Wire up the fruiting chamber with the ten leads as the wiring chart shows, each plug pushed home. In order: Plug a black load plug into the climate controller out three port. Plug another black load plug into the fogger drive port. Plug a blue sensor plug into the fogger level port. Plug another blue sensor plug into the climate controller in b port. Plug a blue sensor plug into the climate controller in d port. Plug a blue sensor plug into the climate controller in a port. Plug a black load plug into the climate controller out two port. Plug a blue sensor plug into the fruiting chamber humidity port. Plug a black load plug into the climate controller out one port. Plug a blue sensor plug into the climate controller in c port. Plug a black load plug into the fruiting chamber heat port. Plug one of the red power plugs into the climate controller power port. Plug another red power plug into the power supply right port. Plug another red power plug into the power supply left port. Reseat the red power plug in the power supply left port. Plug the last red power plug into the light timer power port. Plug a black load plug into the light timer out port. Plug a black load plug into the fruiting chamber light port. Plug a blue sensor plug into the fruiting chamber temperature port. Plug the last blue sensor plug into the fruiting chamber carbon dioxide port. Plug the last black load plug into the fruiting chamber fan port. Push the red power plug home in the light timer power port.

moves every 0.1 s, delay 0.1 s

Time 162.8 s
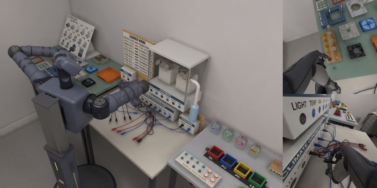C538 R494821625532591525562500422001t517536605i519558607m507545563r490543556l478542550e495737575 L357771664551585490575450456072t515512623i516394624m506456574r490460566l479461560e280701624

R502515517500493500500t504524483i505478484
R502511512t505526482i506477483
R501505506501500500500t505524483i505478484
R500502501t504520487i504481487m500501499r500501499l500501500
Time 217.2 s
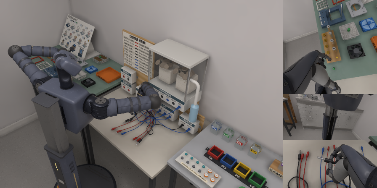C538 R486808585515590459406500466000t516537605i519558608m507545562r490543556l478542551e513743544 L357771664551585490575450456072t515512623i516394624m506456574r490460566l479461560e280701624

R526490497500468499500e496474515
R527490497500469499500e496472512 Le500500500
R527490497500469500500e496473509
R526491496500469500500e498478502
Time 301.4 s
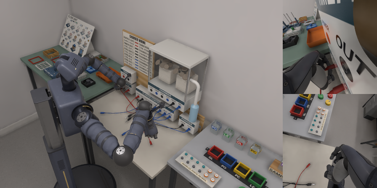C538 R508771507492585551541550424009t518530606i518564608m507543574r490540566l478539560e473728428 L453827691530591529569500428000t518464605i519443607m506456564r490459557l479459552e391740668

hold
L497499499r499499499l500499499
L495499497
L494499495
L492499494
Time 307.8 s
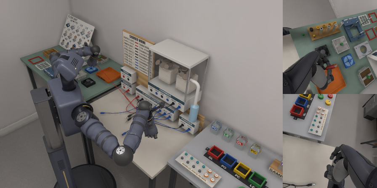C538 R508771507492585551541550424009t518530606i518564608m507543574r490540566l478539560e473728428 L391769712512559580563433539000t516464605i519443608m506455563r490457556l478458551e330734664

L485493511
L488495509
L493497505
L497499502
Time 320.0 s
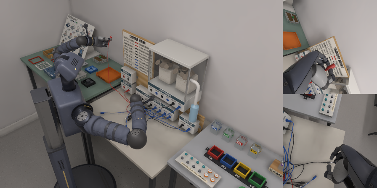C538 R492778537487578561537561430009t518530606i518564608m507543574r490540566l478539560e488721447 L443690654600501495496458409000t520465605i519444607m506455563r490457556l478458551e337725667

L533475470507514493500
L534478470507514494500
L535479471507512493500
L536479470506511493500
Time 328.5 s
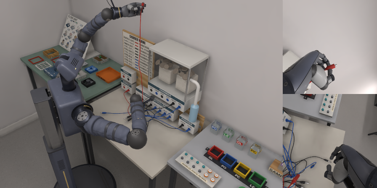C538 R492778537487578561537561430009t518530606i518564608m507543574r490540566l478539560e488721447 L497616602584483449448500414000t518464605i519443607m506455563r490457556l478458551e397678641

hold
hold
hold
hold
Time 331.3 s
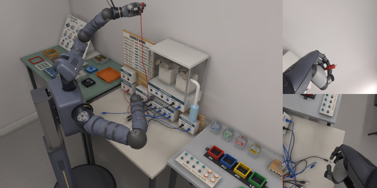C538 R492778537487578561537561430009t518530606i518564608m507543574r490540566l478539560e488721447 L497616602584483449448500414000t517464605i519443607m506455563r490457556l478458551e397678641

hold
hold
hold
hold
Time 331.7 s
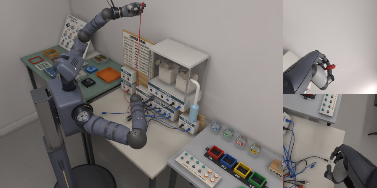C538 R492778537487578561537561430009t518530606i518564608m507543574r490540566l478539560e488721447 L497616602584483449448500414000t517464605i519443607m506455563r490457556l478458551e397678641

hold
hold
hold
hold
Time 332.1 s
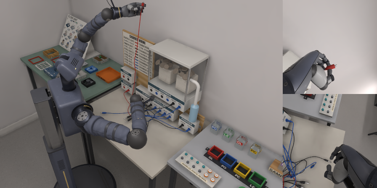C538 R492778537487578561537561430009t518530606i518564608m507543574r490540566l478539560e488721447 L497616602584483449448500414000t517464605i519443607m506455563r490457556l478458551e397678641

hold
hold
hold
hold
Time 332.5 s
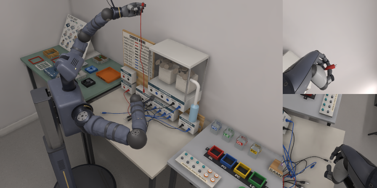C538 R492778537487578561537561430009t518530606i518564608m507543574r490540566l478539560e488721447 L497616602584483449448500414000t517464605i519443607m506455563r490457556l478458551e397678641

hold
hold
hold
hold
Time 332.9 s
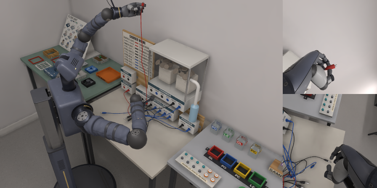C538 R492778537487578561537561430009t518530606i518564608m507543574r490540566l478539560e488721447 L497616602584483449448500414000t517464605i519443607m506455563r490457556l478458551e397678641

hold
hold
hold
hold
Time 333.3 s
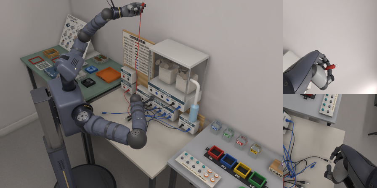C538 R492778537487578561537561430009t518530606i518564608m507543574r490540566l478539560e488721447 L497616602584483449448500414000t517464605i519443607m506455563r490457556l478458551e397678641

hold
hold
hold
hold
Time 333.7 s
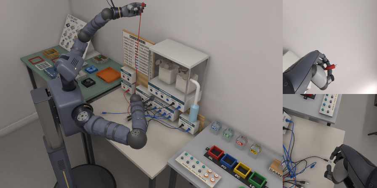C538 R492778537487578561537561430009t518530606i518564608m507543574r490540566l478539560e488721447 L497616602584483449448500414000t517464605i519443607m506455563r490457556l478458551e397678641

hold
hold
hold
hold
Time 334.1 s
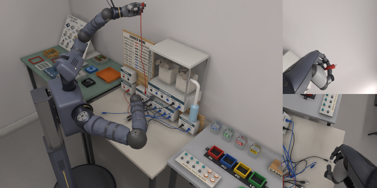C538 R492778537487578561537561430009t518530606i518564608m507543574r490540566l478539560e488721447 L497616602584483449448500414000t517464605i519443607m506455563r490457556l478458551e397678641

hold
hold
hold
hold
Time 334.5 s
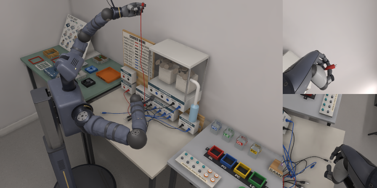C538 R492778537487578561537561430009t518530606i518564608m507543574r490540566l478539560e488721447 L497616602584483449448500414000t517464605i519443607m506455563r490457556l478458551e397678641

hold
hold
hold
hold
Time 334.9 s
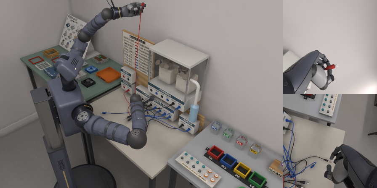C538 R492778537487578561537561430009t518530606i518564608m507543574r490540566l478539560e488721447 L497616602584483449448500414000t517464605i519443607m506455563r490457556l478458551e397678641

hold
hold
hold
hold
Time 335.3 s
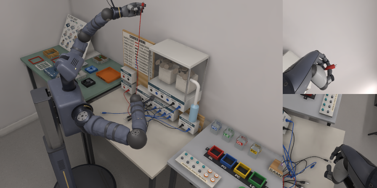C538 R492778537487578561537561430009t518530606i518564608m507543574r490540566l478539560e488721447 L497616602584483449448500414000t517464605i519443607m506455563r490457556l478458551e397678641

hold
hold
hold
hold
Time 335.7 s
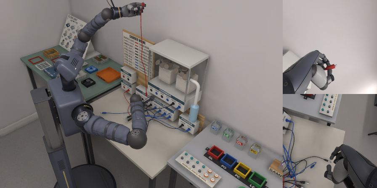C538 R492778537487578561537561430009t518530606i518564608m507543574r490540566l478539560e488721447 L497616602584483449448500414000t517464605i519443607m506455563r490457556l478458551e397678641

hold
hold
hold
hold
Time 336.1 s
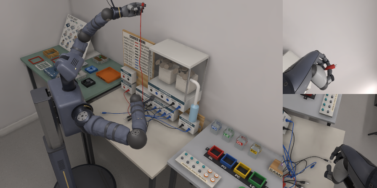C538 R492778537487578561537561430009t518530606i518564608m507543574r490540566l478539560e488721447 L497616602584483449448500414000t517464605i519443607m506455563r490457556l478458551e397678641

hold
hold
hold
hold
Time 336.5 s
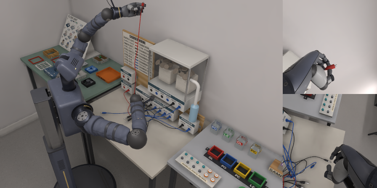C538 R492778537487578561537561430009t518530606i518564608m507543574r490540566l478539560e488721447 L497616602584483449448500414000t517464605i519443607m506455563r490457556l478458551e397678641

hold
hold
hold
hold
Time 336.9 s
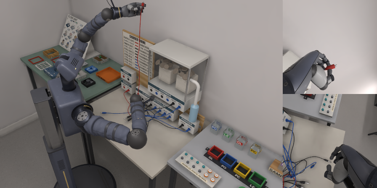C538 R492778537487578561537561430009t518530606i518564608m507543574r490540566l478539560e488721447 L497616602584483449448500414000t517464605i519443607m506455563r490457556l478458551e397678641

hold
hold
hold
hold
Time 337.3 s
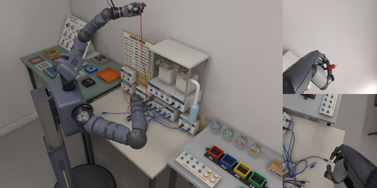C538 R492778537487578561537561430009t518530606i518564608m507543574r490540566l478539560e488721447 L497616602584483449448500414000t517464605i519443607m506455563r490457556l478458551e397678641

hold
hold
hold
hold
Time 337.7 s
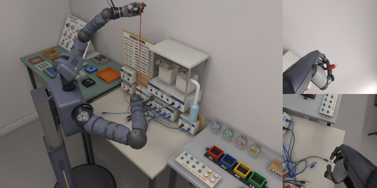C538 R492778537487578561537561430009t518530606i518564608m507543574r490540566l478539560e488721447 L497616602584483449448500414000t517464605i519443607m506455563r490457556l478458551e397678641

hold
hold
hold
hold
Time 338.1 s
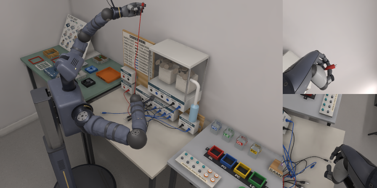C538 R492778537487578561537561430009t518530606i518564608m507543574r490540566l478539560e488721447 L497616602584483449448500414000t517464605i519443607m506455563r490457556l478458551e397678641

hold
Lt505476484
hold
hold
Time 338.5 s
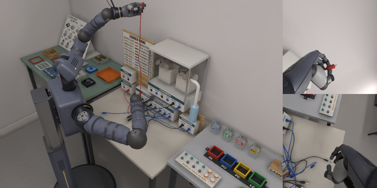C538 R492778537487578561537561430009t518530606i518564608m507543574r490540566l478539560e488721447 L497616602584483449448500414000t517464605i519443607m506455563r490457556l478458551e397678641

hold
hold
hold
hold
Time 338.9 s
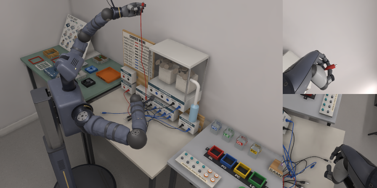C538 R492778537487578561537561430009t518530606i518564608m507543574r490540566l478539560e488721447 L497616602584483449448500414000t518464605i519443607m506455563r490457556l478458551e397678641

hold
hold
hold
hold
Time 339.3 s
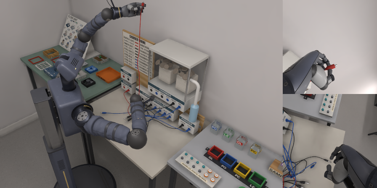C538 R492778537487578561537561430009t518530606i518564608m507543574r490540566l478539560e488721447 L497616602584483449448500414000t518464605i519443607m506455563r490457556l478458551e397678641

hold
hold
hold
hold
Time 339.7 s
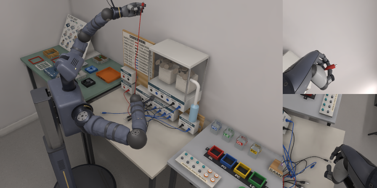C538 R492778537487578561537561430009t518530606i518564608m507543574r490540566l478539560e488721447 L497616602584483449448500414000t518464605i519443607m506455563r490457556l478458551e397678641

hold
hold
hold
hold
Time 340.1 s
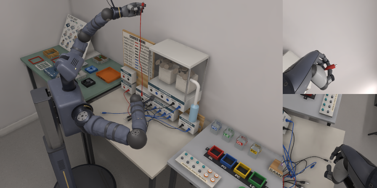C538 R492778537487578561537561430009t518530606i518564608m507543574r490540566l478539560e488721447 L497616602584483449448500414000t518464605i519443607m506455563r490457556l478458551e397678641

hold
hold
hold
hold
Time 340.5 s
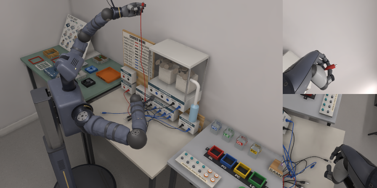C538 R492778537487578561537561430009t518530606i518564608m507543574r490540566l478539560e488721447 L497616602584483449448500414000t518464605i519443607m506455563r490457556l478458551e397678641

hold
hold
hold
hold
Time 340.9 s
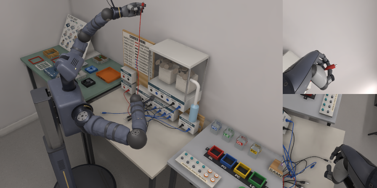C538 R492778537487578561537561430009t518530606i518564608m507543574r490540566l478539560e488721447 L497616602584483449448500414000t518464605i519443607m506455563r490457556l478458551e397678641

hold
hold
hold
hold
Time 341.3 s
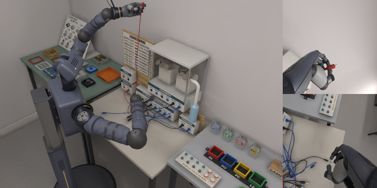C538 R492778537487578561537561430009t518530606i518564608m507543574r490540566l478539560e488721447 L497616602584483449448500414000t518464605i519443607m506455563r490457556l478458551e397678641

hold
hold
hold
hold
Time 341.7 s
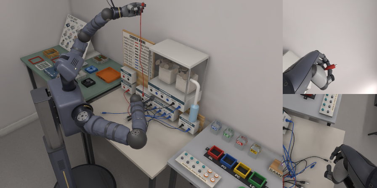C538 R492778537487578561537561430009t518530606i518564608m507543574r490540566l478539560e488721447 L497616602584483449448500414000t518464605i519443607m506455563r490457556l478458551e397678641

hold
hold
hold
hold
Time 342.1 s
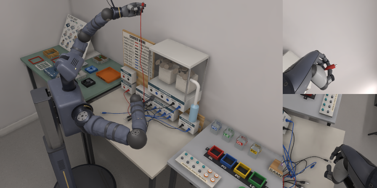C538 R492778537487578561537561430009t518530606i518564608m507543574r490540566l478539560e488721447 L497616602584483449448500414000t518464605i519443607m506455563r490457556l478458551e397678641

hold
hold
hold
hold
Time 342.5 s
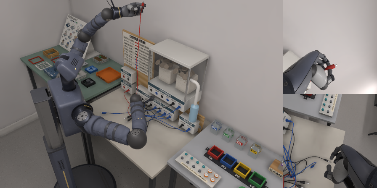C538 R492778537487578561537561430009t518530606i518564608m507543574r490540566l478539560e488721447 L497616602584483449448500414000t518464605i519443607m506455563r490457556l478458551e397678641

hold
hold
hold
hold
